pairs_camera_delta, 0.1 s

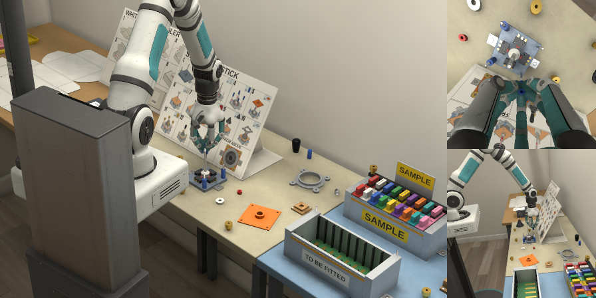R -53 -13 2220, -3 86 50, -32 -48 82, 8, tips 0 -14 145, 13 -4 145, 7 10 144, -6 9 144, -11 -4 144. Base. Camera 2034, 0 -86 -52

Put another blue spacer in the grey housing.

position x=+0 y=+5 z=+2 grip=-8 thumb thumb_x=+0 thumb_y=+6 thumb_z=-3 index index_x=-10 index_y=+2 index_z=-5 middle middle_x=-5 middle_y=-7 middle_z=-5 ring ring_x=+6 ring_y=-6 ring_z=-4 little little_x=+9 little_y=+2 little_z=-5
